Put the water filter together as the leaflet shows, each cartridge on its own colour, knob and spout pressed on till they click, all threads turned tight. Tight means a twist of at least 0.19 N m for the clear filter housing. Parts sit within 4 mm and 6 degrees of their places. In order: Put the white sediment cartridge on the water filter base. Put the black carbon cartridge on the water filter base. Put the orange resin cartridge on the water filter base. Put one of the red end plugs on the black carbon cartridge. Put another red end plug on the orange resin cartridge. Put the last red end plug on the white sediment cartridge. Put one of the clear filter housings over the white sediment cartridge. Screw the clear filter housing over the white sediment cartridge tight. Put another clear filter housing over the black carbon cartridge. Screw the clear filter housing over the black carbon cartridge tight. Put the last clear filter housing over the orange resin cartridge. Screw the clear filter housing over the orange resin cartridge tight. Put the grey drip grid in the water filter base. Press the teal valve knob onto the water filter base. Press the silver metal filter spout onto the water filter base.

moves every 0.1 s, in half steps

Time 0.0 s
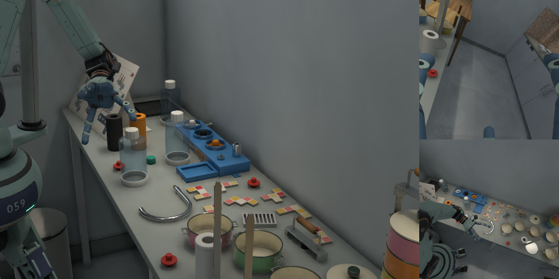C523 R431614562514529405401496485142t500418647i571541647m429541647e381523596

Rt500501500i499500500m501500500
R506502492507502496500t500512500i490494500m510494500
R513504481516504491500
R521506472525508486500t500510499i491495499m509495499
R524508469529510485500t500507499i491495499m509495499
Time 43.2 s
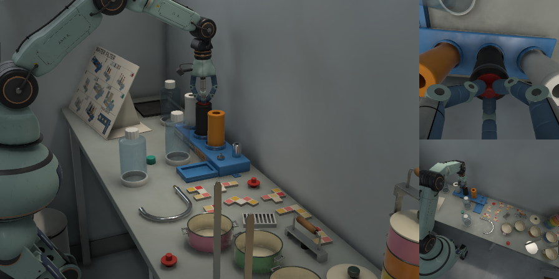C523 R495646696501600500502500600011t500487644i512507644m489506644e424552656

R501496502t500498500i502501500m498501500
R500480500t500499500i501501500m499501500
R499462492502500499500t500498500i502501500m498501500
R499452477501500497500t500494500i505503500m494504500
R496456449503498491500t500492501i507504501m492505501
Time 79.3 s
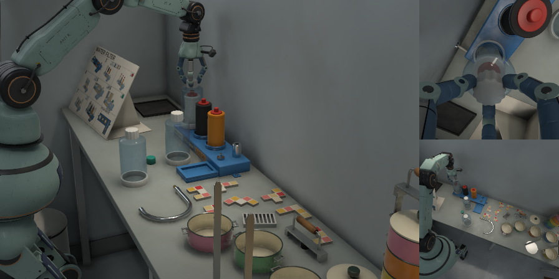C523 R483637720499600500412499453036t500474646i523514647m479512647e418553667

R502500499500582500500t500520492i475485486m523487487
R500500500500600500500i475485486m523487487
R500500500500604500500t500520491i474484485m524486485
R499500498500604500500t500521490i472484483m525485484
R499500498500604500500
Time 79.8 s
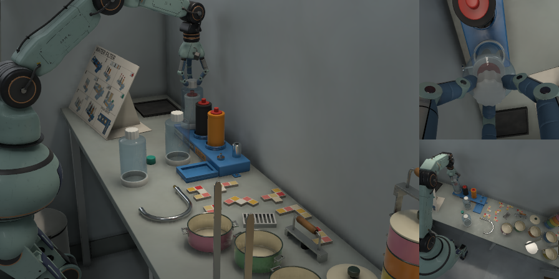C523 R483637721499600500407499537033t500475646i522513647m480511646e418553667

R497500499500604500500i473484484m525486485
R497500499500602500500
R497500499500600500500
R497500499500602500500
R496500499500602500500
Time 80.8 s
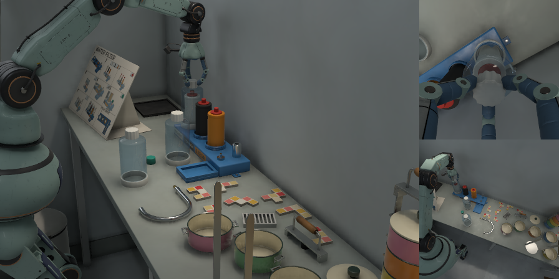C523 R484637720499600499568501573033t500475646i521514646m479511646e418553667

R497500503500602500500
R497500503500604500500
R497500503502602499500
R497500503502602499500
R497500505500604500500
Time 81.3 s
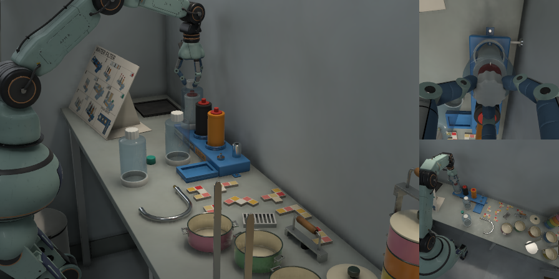C523 R483637720499600499599501486033t500475646i521514646m480511646e418553667

R497500505500602500500m526487484
R499500504500602500500
R499500504502596499500
R499500504502560499500
hold
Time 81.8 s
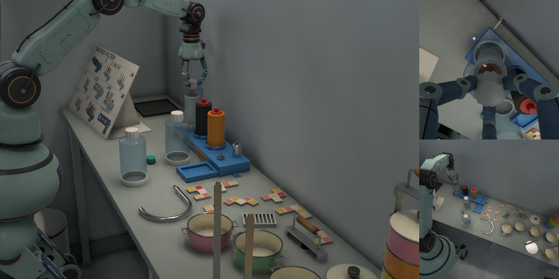C523 R483638720499600500556500417033t500476646i521514646m480512646e419553667

hold
hold
Rt500510496i486491494m514493494
R501498504500496500500t500499500i499500500m501500500
R501500502500490500500t500498500i502501500m498501500
R501500502500480500500t500496500i503501500m497502500
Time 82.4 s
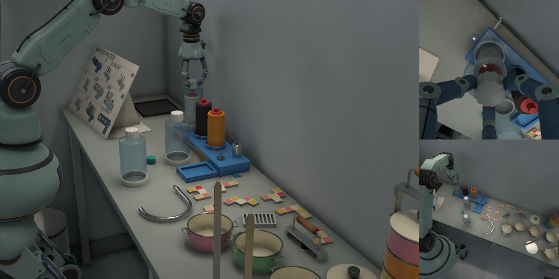C523 R483637720499600499557500418037t500474646i522516647m477513647e419554667

R501500502500448500500t500496500i504501500m497502500
R501500502500416500500t500498500
R500500500500402500500t500499500m498501500
R500500500500400500500t500499500m498501500
R500500500500398500500i501499500
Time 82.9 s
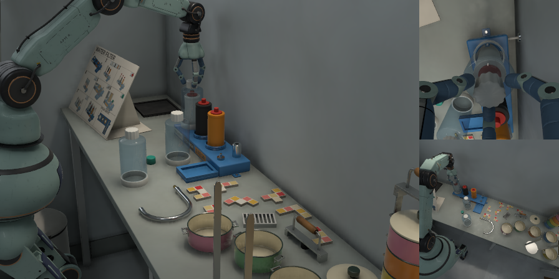C523 R483637720499600500599501486045t500470646i526517647m474515647e418554667

R500500500500398500500t500498501
R500500500500398500500
R500500500498400501500
R500500500498400501500
R500500500500398500500
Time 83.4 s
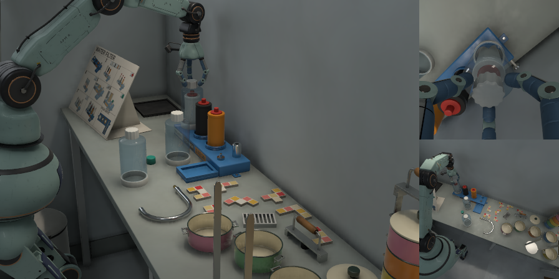C523 R483637720499600499569501573047t500468647i527516647m473515647e418554667

R500500500500400500500
R500500500500398500500
R500500500500398500500
R500500500498400501500
R500500500498398501500
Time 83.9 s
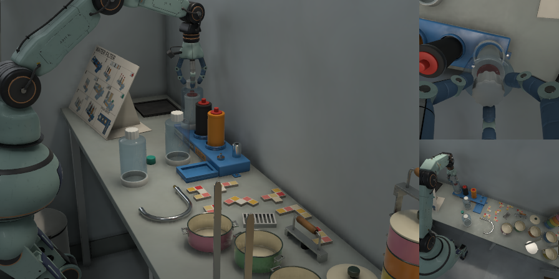C523 R483637720499600499481500598047t500468647i527516647m473515647e418553667

R498500501500400500500
R500500500500398500500
R500500500500400500500
R500500500500398500500
R500500500500398500500
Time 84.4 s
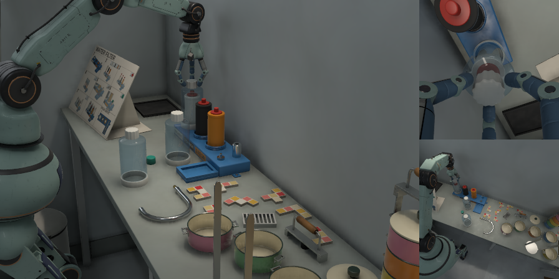C523 R483637721499600500408499540047t500468647i527516647m473515647e418553667

R500500500498398501500
R500500500498402501500t500506500i495497500m505497500
R500500500500400500500
R500500500500406500500t500506500i495497500m505497500
R500500500500442500500t500501500i499499500m505497500
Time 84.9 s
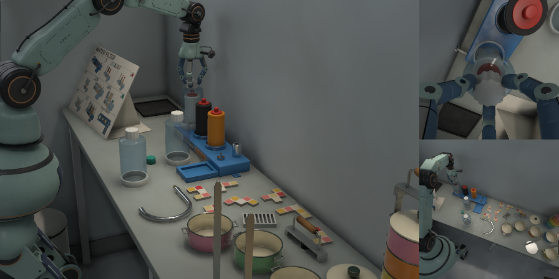C523 R483637720499600499411499455037t500473647i523515648m477513647e418554667

R500500500500478500500i500499499m505497499
Rt500507497i492494496m506497497
R500500500500508500500t500515494i482488491m515492492
R500500500500544500500t500518493i479486490m519490490
R500500500500582500500
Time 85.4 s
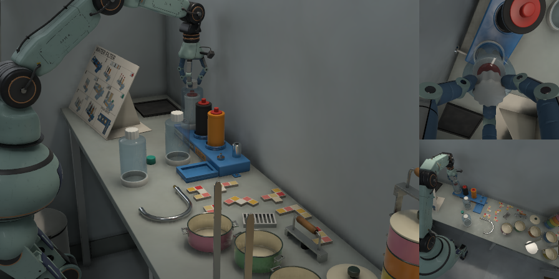C523 R483638720499600499404499472034t500475647i522513647m480512646e418554667

R500500500502600499500m517489491
R500500500502602499500t500518493i478487489m519488490
R500500500500602500500t500520491i476486487m521486488
R500500500500604500500t500522490i474484485m524485486
R498500501500604500500t500523489i473484484m525485485
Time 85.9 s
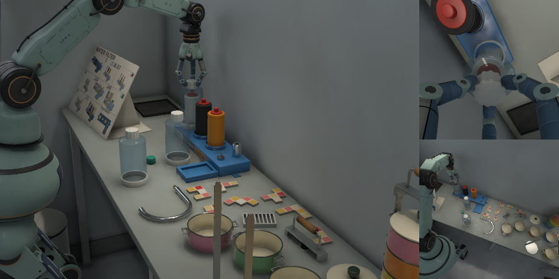C523 R483638720499600500422500563033t500475647i521513646m480512646e418553667

R497500499500602500500
R497500499500602500500
R498500501500602500500
R498500501500602500500
R498500501502602499500
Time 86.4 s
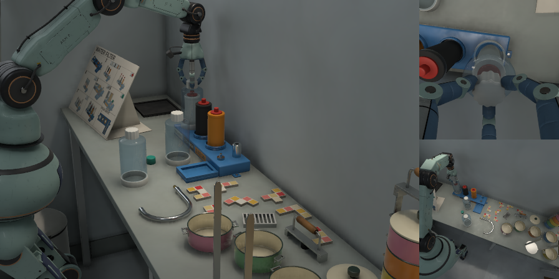C523 R483638720499600499507501600033t500475647i521513646m480511646e419554667

R496500501502604499500
R496500501500604500500
R496500501500602500500
R496500501500602500500
R497500503500604500500
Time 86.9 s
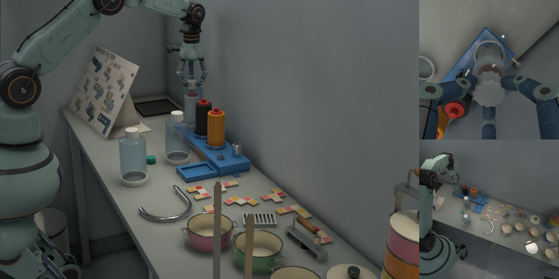C523 R483638720499600499586501551033t500475646i521514646m479512646e419554667

R497500503500604500500i475482484m526484484
R497500503502602499500
R497500503502602499500
R497500503500602500500
R499500503500604500500
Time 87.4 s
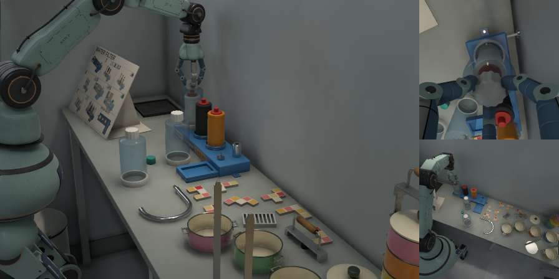C523 R483638720499600499591501459033t500475646i521514646m480512646e419554667

R499500504500604500500
R499500504500596500500
R499500504500558500500
R499500503502522499500
hold
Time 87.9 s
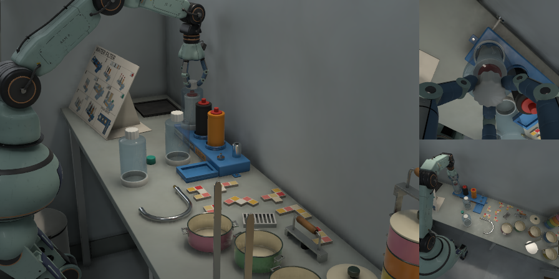C523 R483638720499600500555501416033t500475646i521514646m480512646e419554667

R499500504500500500500
hold
hold
R499500503500498500500t500517493i480486490m519487489
R499500503500496500500t500506498i493495497m507495497
R499500504500490500500t500499500i501500500m499501500
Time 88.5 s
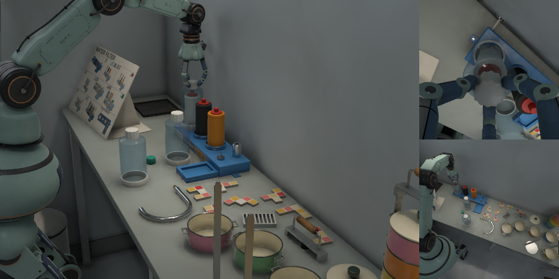C523 R483638720499600499555500417034t500475646i522514647m479512646e419554667

R499500503500480500500t500497500i502501500m498501500
R501500502500448500500t500495500i504501500m497502500
R501500502500416500500t500494500i505500500m495503500
R500500500500400500500t500497500m495503500
R500500500500398500500i502500500m497502500
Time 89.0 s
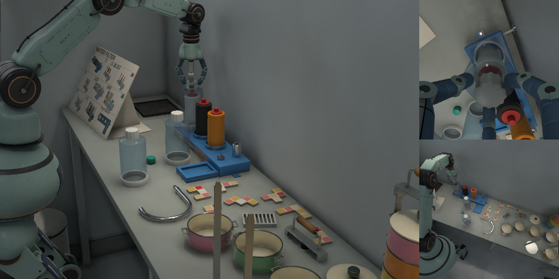C523 R483638721499600499587501450045t500469647i526516647m474515647e419554667

R500500500500398500500m499500500
R500500500500400500500
R500500500500398500500
R500500500498398501500
R500500500498398501500
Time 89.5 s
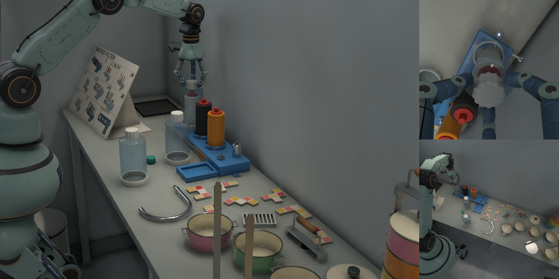C523 R483638720499600499586501551047t500469647i527516647m472516647e418553667

R500500500501398502500
R500500500501400502500
R500500500500398500500
R500500500500400500500
R500500500500400500500
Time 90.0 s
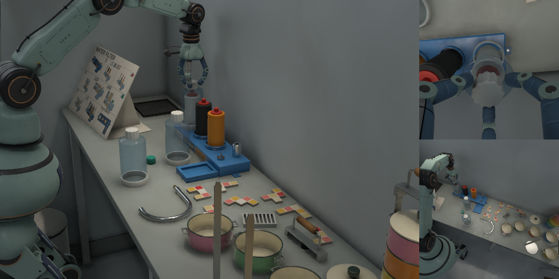C523 R483638720499600500509500600047t500469647i527516647m472516647e419554667

R500500500500398500500
R500500500500400500500
R500500500500400500500
R500500500500400500500
R500500500500400500500
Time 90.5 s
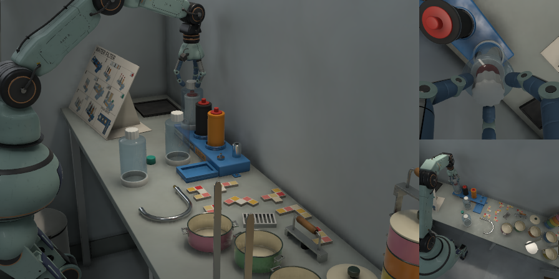C523 R483638720499600500424499565047t500469647i527516647m472516647e419554667

R500500500500398500500
R500500500500398500500
R500500500500398500500t500505500i495497500m505498500
R500500500500398500500
R500500500500406500500t500505500i495497500m505498500
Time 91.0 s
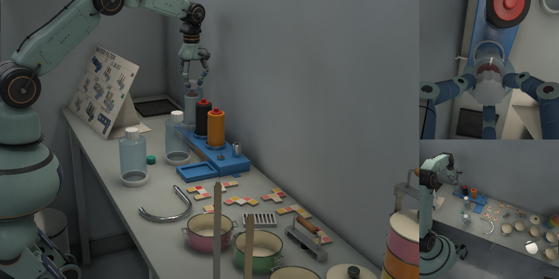C523 R483638720498600500403498475040t500472647i524514647m475514647e419554667

R500500500500442500500t500501500i495497500m505497500
R500500500500478500500i500499500m505497500
Rt500499500m502499500
R501500502499506498500t500509497i489492495m510495496
R500500500499540498500t500516494i480487490m517490491
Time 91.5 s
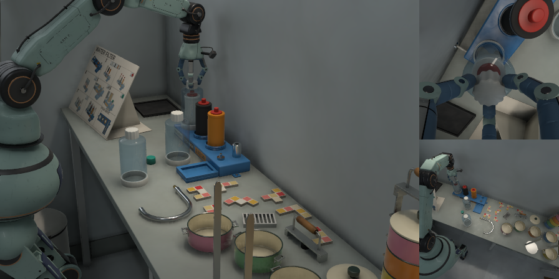C523 R483638720499600499412499453036t500473647i523514647m479513647e419554667

R500500500502574499500t500517494i478487489m518489490
R500500500502588499500
R500500500500592500500
R500500500500592500500t500516493i478488488m518487490
R499500498500594500500t500519491i474488486m519485488
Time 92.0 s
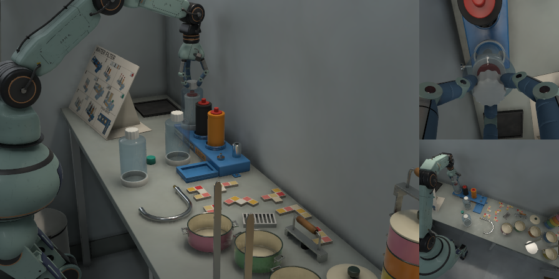C523 R483638721499600500404499529034t500475647i524511647m482514646e418554667

R499500498500594500500t500521490i470488484m520483486
R497500497501594502500t500522490i468489483m520482486
R497498499501594502500i466493483m517477486
R498498501500588500500i466498484m515473486
R499498503500558500500i466503485m512468486
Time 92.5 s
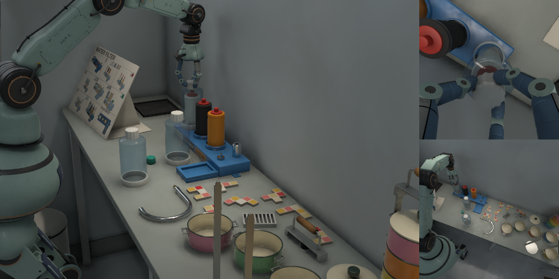C523 R483638720499600499451500587033t500475646i524501645m488522645e419554667

R501496504502524499500i467508486m510464485
Rt501522489i468511487m508462485
Rt501522489i467513487m508461485
R501496504t501517492i475510491m512471487
Rt500506498i491502498m505492497
R501494504t500499500i501500500m499500500
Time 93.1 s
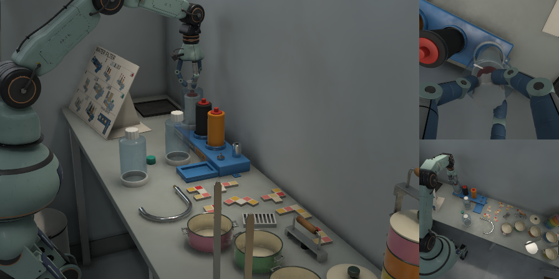C523 R483638720499600500467500594034t500475646i524498645m491524644e418553667

R501492504t500497500i502502500m497501500
R501488504t500495500i503504500m494501500
R501470502t500493500i507509501m488499502
R499454498500500500500t500493500i505514501m488496502
R497454490499492498500i505515501m487497502
